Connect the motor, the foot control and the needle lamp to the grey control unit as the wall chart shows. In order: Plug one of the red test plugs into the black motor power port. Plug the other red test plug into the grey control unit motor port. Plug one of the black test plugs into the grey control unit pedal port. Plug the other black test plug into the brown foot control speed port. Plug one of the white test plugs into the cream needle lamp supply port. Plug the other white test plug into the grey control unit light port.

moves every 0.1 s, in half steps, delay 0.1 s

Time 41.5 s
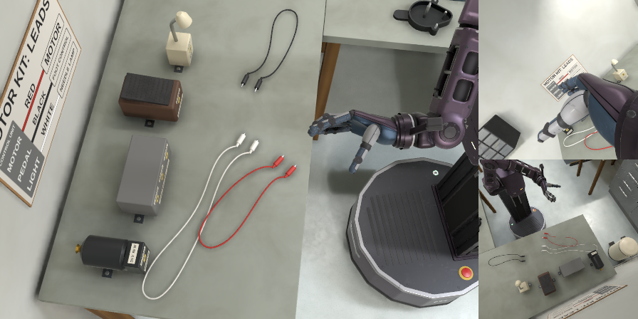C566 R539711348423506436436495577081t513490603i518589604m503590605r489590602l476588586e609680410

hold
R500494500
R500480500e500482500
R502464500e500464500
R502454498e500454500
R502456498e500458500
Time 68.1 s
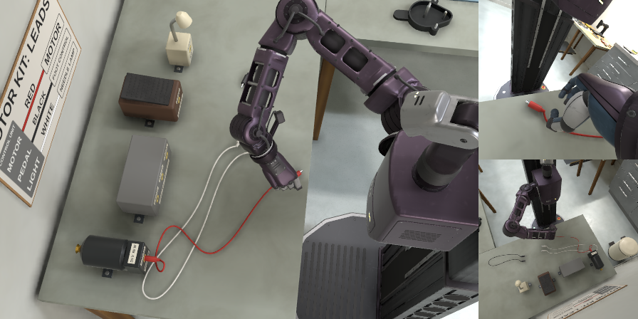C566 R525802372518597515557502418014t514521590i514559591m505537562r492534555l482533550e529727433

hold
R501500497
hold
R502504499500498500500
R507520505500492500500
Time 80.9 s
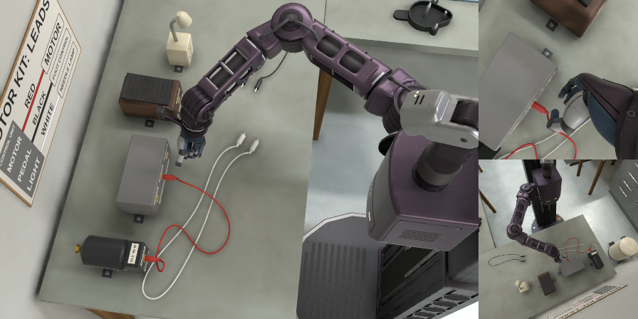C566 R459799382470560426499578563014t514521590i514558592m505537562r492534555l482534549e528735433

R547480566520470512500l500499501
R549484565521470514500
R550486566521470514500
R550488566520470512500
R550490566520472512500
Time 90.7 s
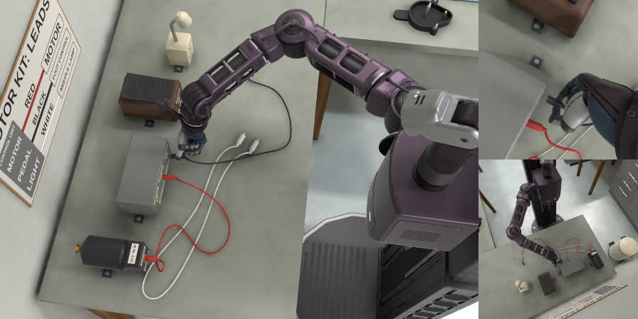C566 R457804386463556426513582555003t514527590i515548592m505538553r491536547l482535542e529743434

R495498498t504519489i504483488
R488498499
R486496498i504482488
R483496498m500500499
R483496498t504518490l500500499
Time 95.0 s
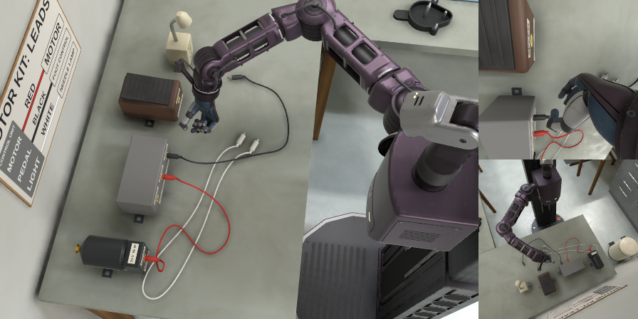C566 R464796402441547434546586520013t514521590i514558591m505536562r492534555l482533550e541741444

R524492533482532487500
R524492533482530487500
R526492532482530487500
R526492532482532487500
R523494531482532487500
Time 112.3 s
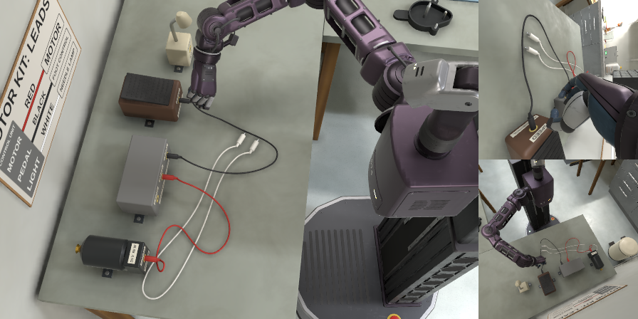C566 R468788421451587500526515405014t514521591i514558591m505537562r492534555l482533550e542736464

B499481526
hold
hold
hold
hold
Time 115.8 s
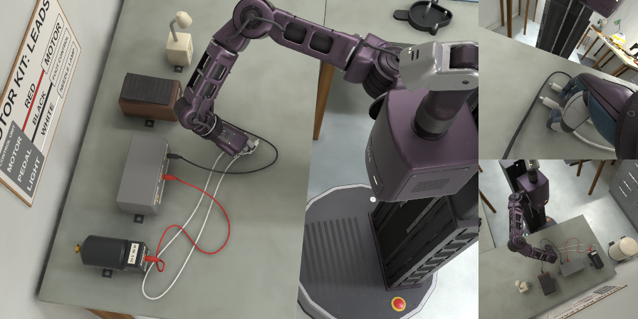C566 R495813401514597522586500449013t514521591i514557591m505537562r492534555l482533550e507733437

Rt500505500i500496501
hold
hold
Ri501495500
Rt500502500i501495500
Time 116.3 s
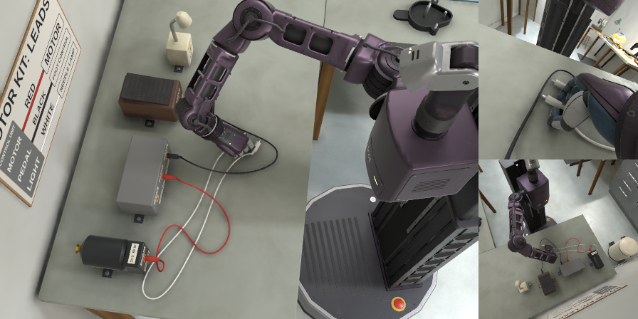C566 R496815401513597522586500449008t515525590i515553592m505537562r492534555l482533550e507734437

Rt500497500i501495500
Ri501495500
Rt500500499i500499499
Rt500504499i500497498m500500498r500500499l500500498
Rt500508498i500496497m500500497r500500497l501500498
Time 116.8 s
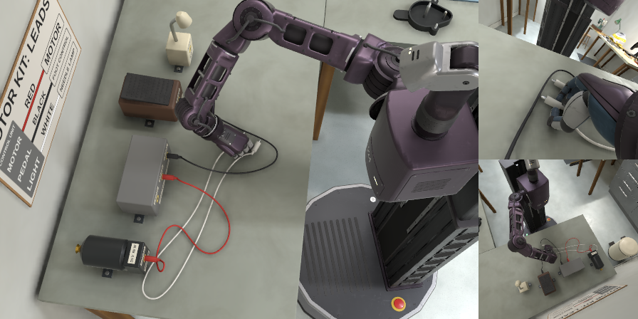C566 R496815401513597522586500449006t515524590i516547592m505537562r492534555l482533550e507734437

Ri501495497
Ri501495498m500500497l501500498
Rt501503500i501497499r500500498
Rt500502499m500500497r500500498l500500498
Ri500497499r500500498
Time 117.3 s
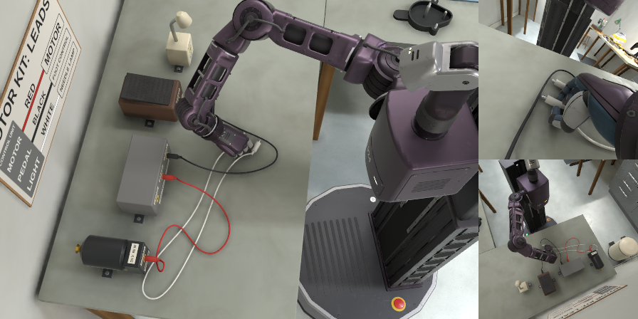C566 R496815401513597522586500449003t514527590i516548591m505537558r492534552l483533547e507734437

Rt500502499r500501498l500501499
Rl500501499
hold
R504500499
hold
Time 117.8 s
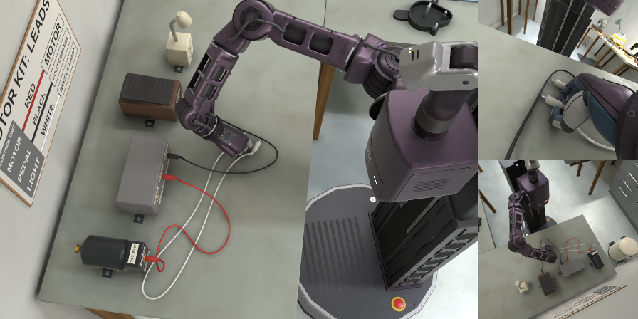C566 R496815401513597522586500449003t514526590i515548592m505537556r492535550l482534545e507734437

hold
hold
R500486502
R501472504498498502500
R502464508494486509500
R505466513491474516500
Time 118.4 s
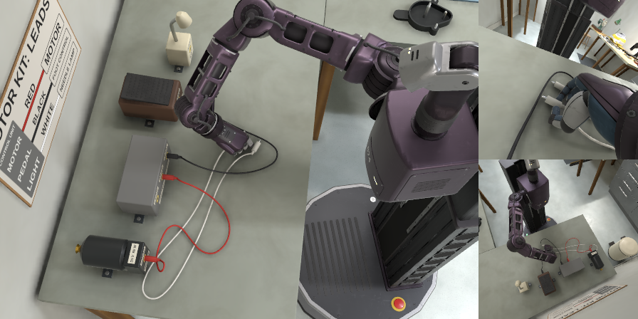C566 R496812402513597522586500449003t514526590i515548592m505537556r492535550l482534545e507732438

R504468520490470521500
R501466524490470521500
R501466533490470521500e533466540
R500468539490468521500
R499472545490468521500
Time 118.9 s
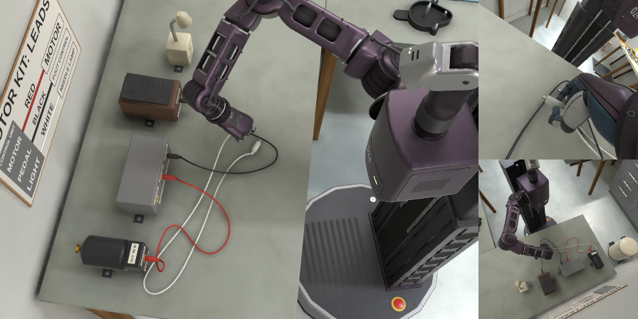C566 R495804408491599513595512472003t514526590i515548592m505537556r492535550l482534545e514724447

R498474547490468521500
R498476549490470521500
R498480549490470521500
R497484552490470521500
R497486552490470521500
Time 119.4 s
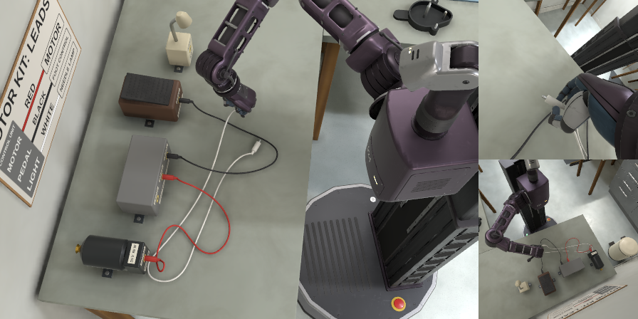C566 R494797420471596498596529497003t514526590i515548592m505537556r492535550l482534545e526722460

R495488554490468521500
R495490554490468521500
R493494553490470522500i501496498
R493496553490470522500
R493498553490470521500i501497498
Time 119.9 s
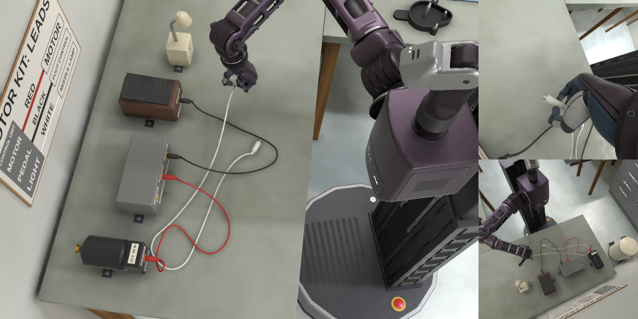C566 R492794434456587479586548519003t514526590i515548592m505537556r492535550l482534545e543728472

R491500555490470521500
R489502553490470521500
R487504554488468523500
R487506554488468523500
R486510552490468521500
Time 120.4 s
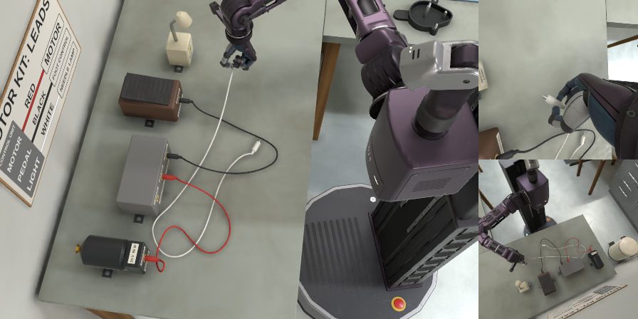C566 R489794448450575457567565535003t514526590i516548591m505537556r492535550l482534545e557737478

R484512548490470521500
R481514547490470522500
R480516541490470522500i500496498
R479520537490468522500
R477518527490468521500i500497499
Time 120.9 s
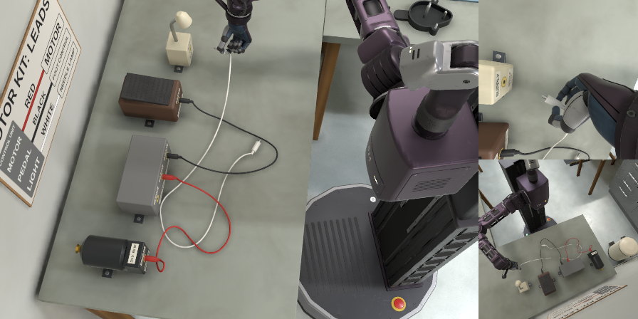C566 R484797460451560437542580543003t514526590i516548591m505537556r492535550l482534545e563742480

R478518521490468521500i501496498
R480516512490470522500i500497499
R483514508490472521500
R491508504495482513500
Ri501497498
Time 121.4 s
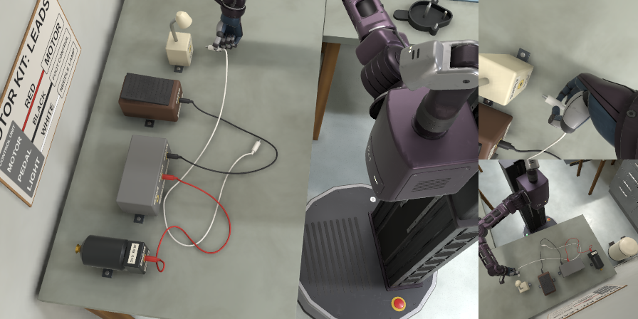C566 R479802465461545419514589543003t514526590i515548592m505537556r492535550l482534545e557739478

hold
hold
hold
hold
R501498496
hold
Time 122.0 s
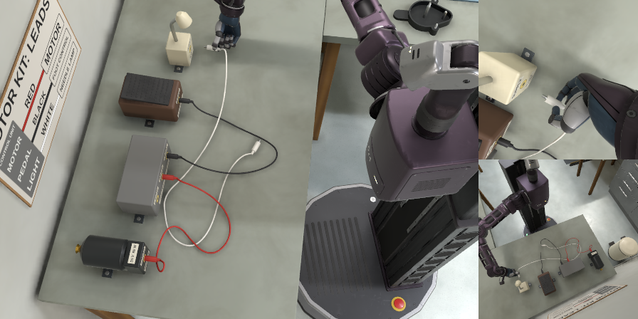C566 R479802466463543418511590543003t514526590i516548591m505537556r492535550l482534545e557739478

R501498496
hold
hold
R482508502
R464514504500500502500
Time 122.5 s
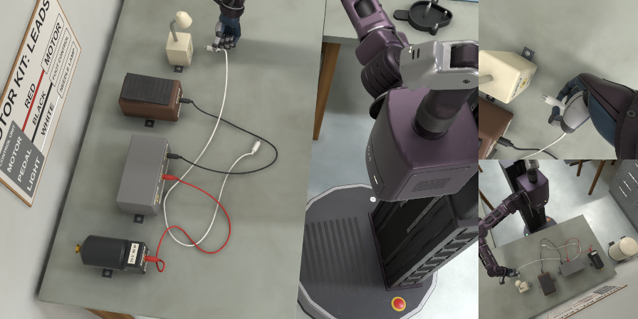C566 R479802465463543418511590543003t514526590i516548591m505537556r492535550l482534545e557739478

R462512502
R469506500
R480500500
R486498501
R488498501
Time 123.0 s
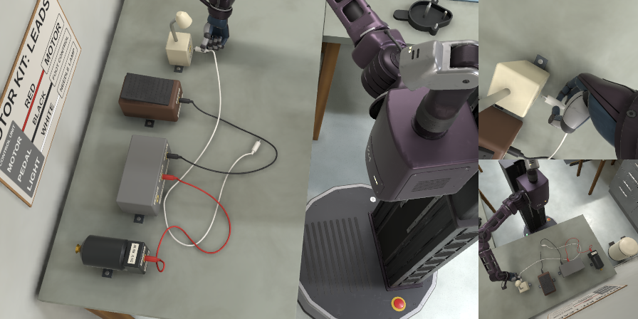C566 R470804466462543418510590543003t514526590i516548591m505537556r492535550l482534545e546737475

R487498499
R491498498
hold
Rt501503499i500496498
Rm500501499r500501499l500500499
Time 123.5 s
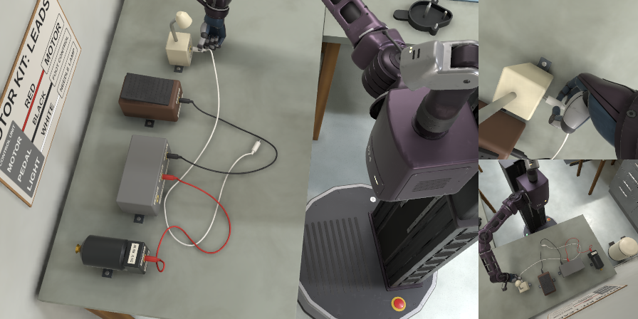C566 R469804467462543418510590543003t514526590i516548591m505537556r492535550l482534545e543737473

Rt501506498i501493497
Rt502511495i502489494
Rt503518491i504484489m500500499l500501499
R495496497t503518490i503483488m500500498r500500499
R489496496t503518490i502482487r500501498l500501499e491506498
R487496495e491508498
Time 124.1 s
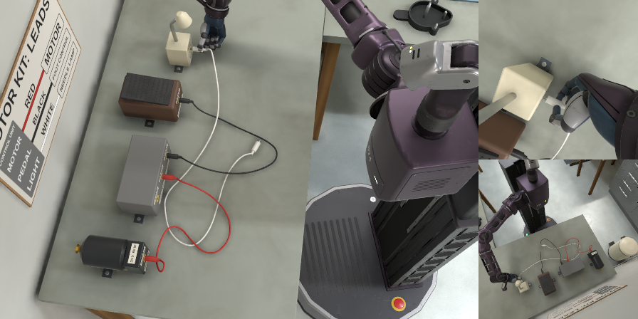C566 R468804467462543418510590543001t514528589i516547591m505538554r492536549l482535544e543737473

R485496495m500500499e489506494
R483494495e487504495
R481494496e484504493
R479494496
R479496496
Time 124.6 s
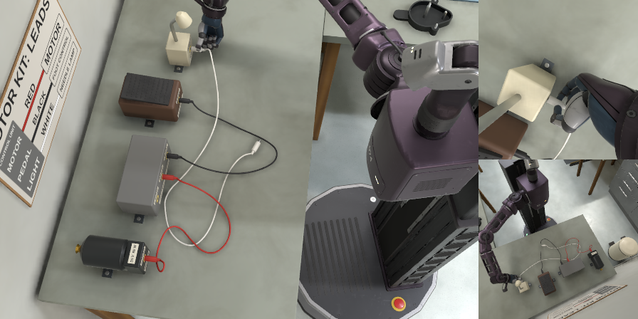C566 R467804467462543418511590543001t513529589i516548591m505538553r492536547l482535543e541739472

hold
R485496497
hold
hold
R493496495
R499498496
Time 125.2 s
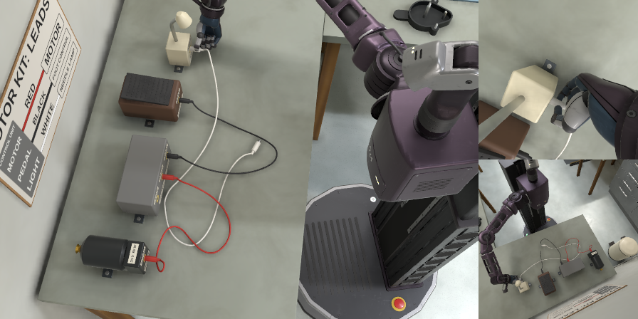C566 R466804467462543418511590543001t512529589i516548591m505538553r492536547l482535543e540739472

R505500497
R510500498
R510500498
Rt502514493i502485491l500500499e507514503
Rt502515492e504514501
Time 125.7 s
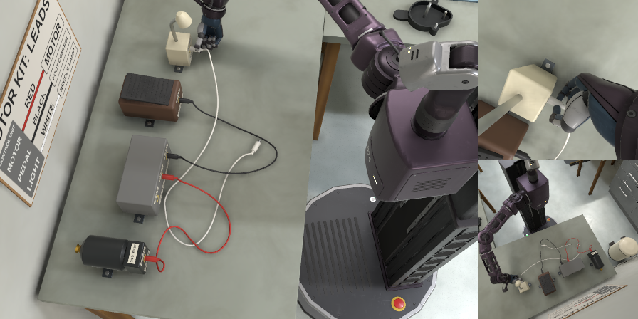C566 R466804466462543418510590543001t514529589i516547591m505538553r492536547l482535543e542739473

Rt502517491i503483489
Rt502518489i503482486
hold
Ri504482487
R506498499
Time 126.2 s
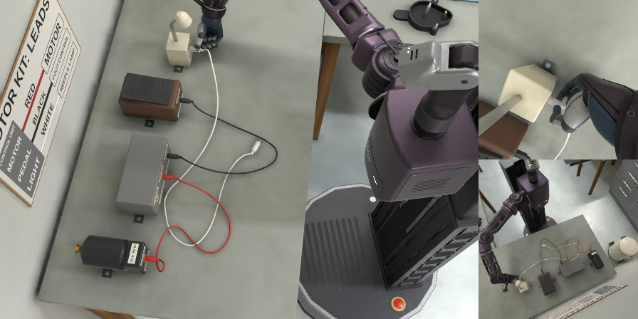C566 R467804467462543418510590543001t513529589i516547591m505538553r492536547l481535542e543740473

R504498499t502514493i503486491
Rt501505498i501495498
Rt500499500i500501500
Rt500497500i500503500
Rt500495500i500504499
Rt500491501i499510499m500499504r500498502l500499503
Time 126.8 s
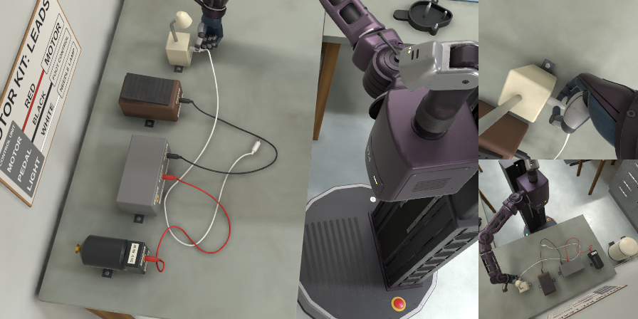C566 R467804467462543418510590543004t513526590i515549592m505538553r492536547l481535542e543740473

Rt500493501m500499506r500499502
Rt501498500i499505500m500499507r500498505l501498505
R502496500t501502500m500500505l501500502
R511488504m500500504l501498503
R522478506500502498500r500500502l501499502
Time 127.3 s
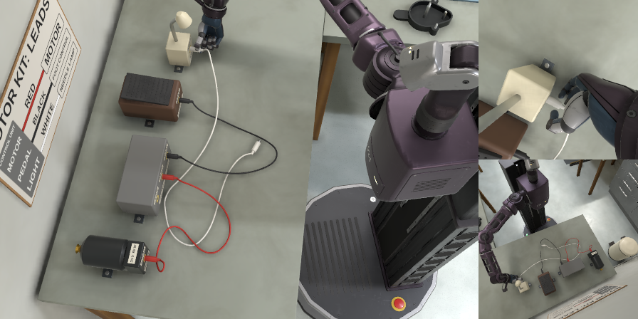C566 R467804467462543418510590543015t514520590i514558591m505536560r492534552l482533547e543740473

R532474497503510493500l500499502
R537474482507520486500r500500502
R538476467510528481500
R536476458512532479500r500500502l500501501
R535480452512532479500
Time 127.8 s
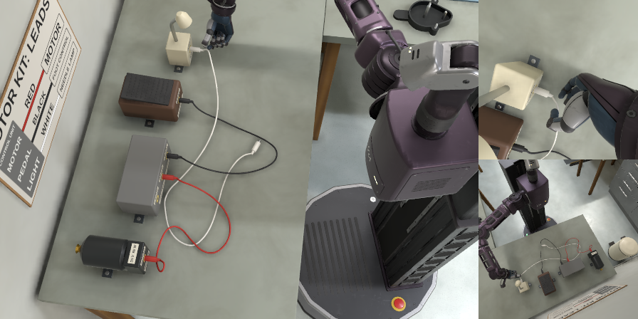C566 R474799465456550425523587544013t514521591i514558591m505536562r492534554l482532549e554739477

R534484448510532478500
R533486444510532478500
R531486442510532478500
R529488443510532478500
R526490441510532478500
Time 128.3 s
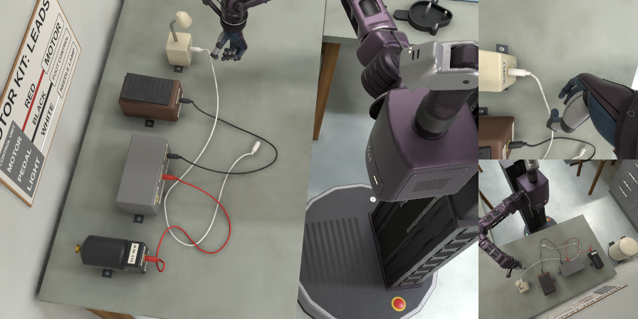C566 R483795452449566445551575542013t514521591i514558591m505536562r492534556l482533550e558739479

R526492439512530477500
R526494437510530478500e462476486
R524494438510532478500e455462481
R522494440510532479500e450458478
R521496443512532479500e448466474
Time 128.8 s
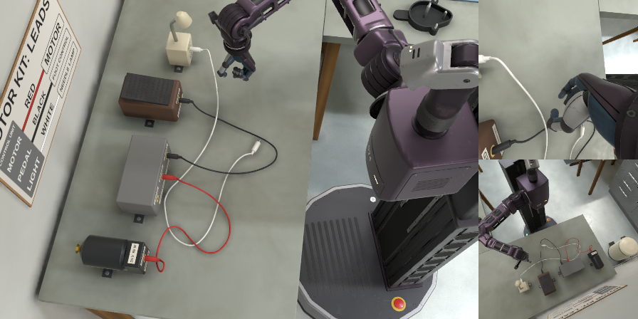C566 R489793437450580466575559530013t514521591i514558591m505536562r492534556l482533550e550734476

R520498441512532477500e445466471
R520500439510532478500e441470463
R517500437510532478500
R517500437510532478500
R515502437510532479500
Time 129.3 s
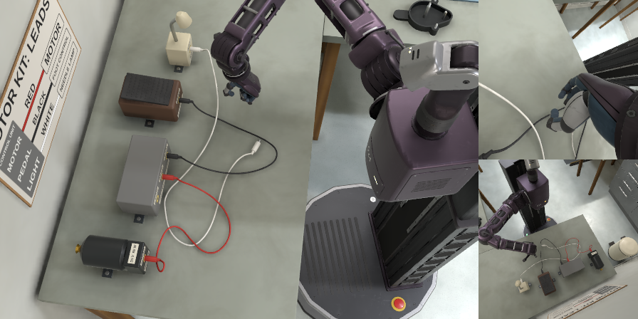C566 R495794423461591488591541511013t514521591i514558591m505536562r492534556l482533550e534725467

R515504437510532479500
R515506437510530478500
R513508438510530478500
R512512440510530479500
R510514441510532479500e456502446
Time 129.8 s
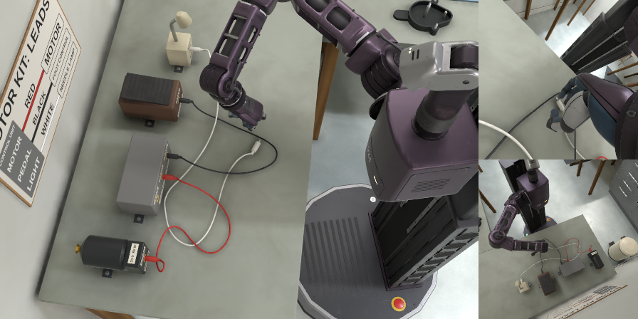C566 R499795407478597506597522487013t514521591i514558591m505536562r492534556l482533550e520722454

R511516445510532479500
R508520451510532479500
R506524460510532479500
R504524472510530479500
R503524483510528479500
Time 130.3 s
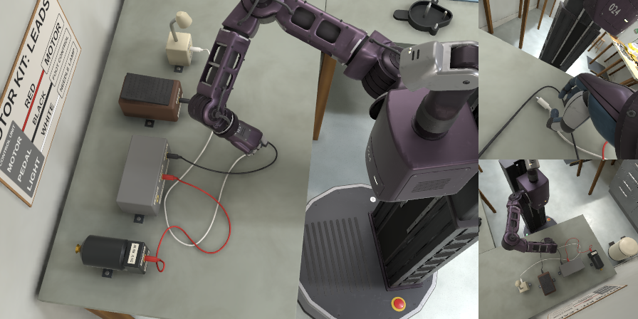C566 R501800395501598518592506461013t514521591i514558591m505536562r492534556l482533550e510725441

R502516491507520486500
hold
hold
hold
hold
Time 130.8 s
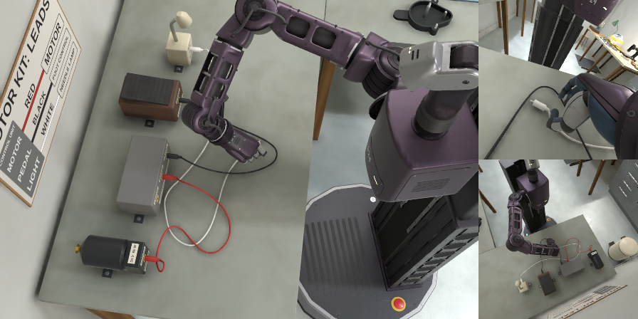C566 R502803393514596522586500448013t514521591i514558591m505536562r492534556l482533550e508729438

hold
R502500500
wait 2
R502498500
hold
R502502500
R509518506500498500500
R517536513
R519542512498498500500
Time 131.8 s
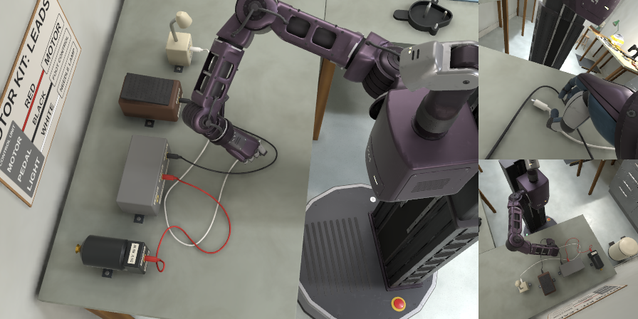C566 R503805393513597522586500449013t514521591i514558591m505536562r492534556l482533550e508730439

R514540509498498502500
R508532507500498502500
R505522503
R502510500
hold
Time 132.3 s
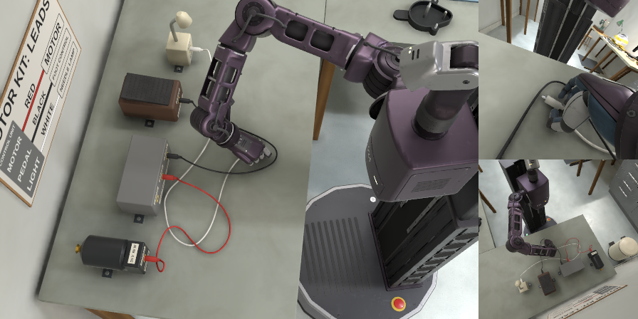C566 R505814396512597522587500450013t514521591i514558591m505536562r492534556l482533550e508735440

R502500500
Rt500505500i500495500
hold
hold
Ri501495500
Ri501495500
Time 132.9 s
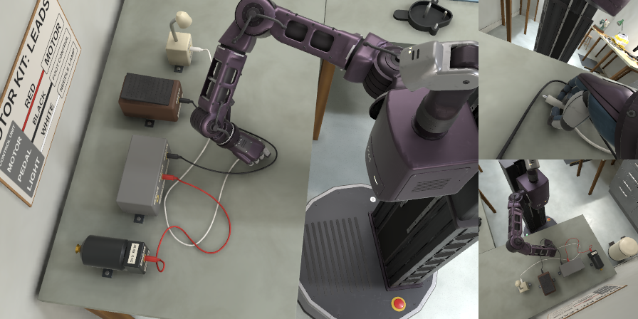C566 R505815396512597522587500450007t515525590i515554591m505536562r492534556l482533550e508735440

Rt500501500i501495500
Rt500502500i500495500
Rt500500499i500499499
Rt500503499i500497498m500500498r500500498l500500499
Rt501505497i501495496m500500497l501500498
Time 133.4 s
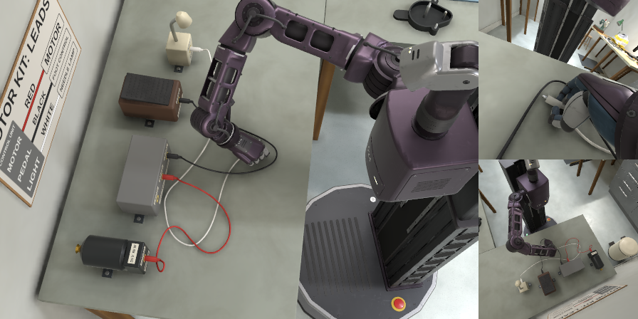C566 R505815396512597522587500450004t514526590i515549592m505536562r492534556l482533550e508735440

Ri501495497r500500497
Rt501507498i501494498m500500497l501500498
Rt500504499i500496499m500500497r500500498l500500498
Rt500502500i500498500r500500498l500500498
Rm500500498r500500498l500500498
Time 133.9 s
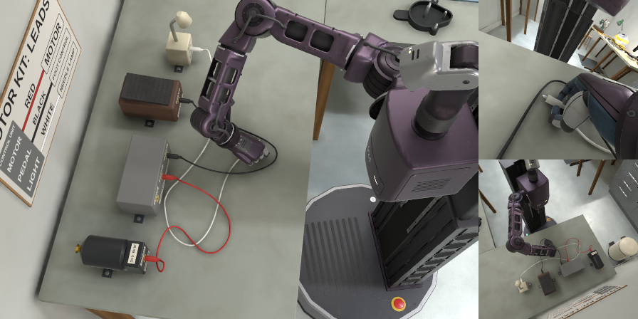C566 R505815396512597522587500450002t515527590i515548591m506536558r492534552l483533547e508735440

R502496498m500501498l500501499
R501484496m500501499r499501499l500501499
R499470494500496500500
R496464493498482502500
R495464487497468507500
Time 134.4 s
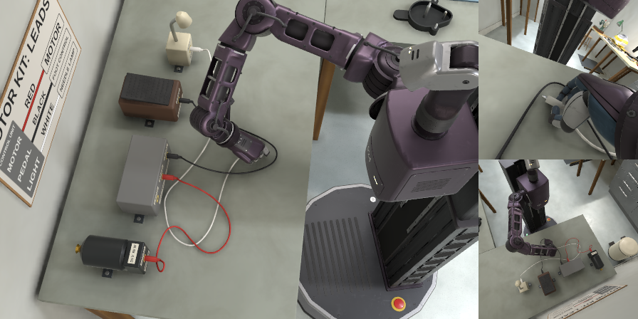C566 R505812396512597522587500451004t515527590i515548592m506537556r492534550l482534545e508733440

R492464481495462507500
R485464477495460507500e489468466
R480464472495460507500e486460452
R476466466497460507500e487448439
R474468463498460509500e489452437
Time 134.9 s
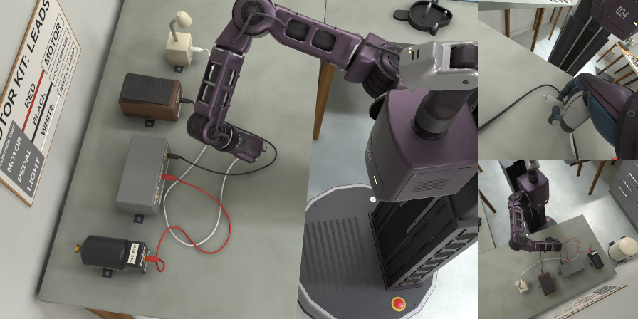C566 R501803391499598520598504482004t515527590i515548592m506537556r491535550l482534545e505725432

R473472461496460509500e493456436
R471478459495460507500e495466438
R469482460495460507500e497470435
R467484458496460509500e499474437
R467488458496462509500e499484445
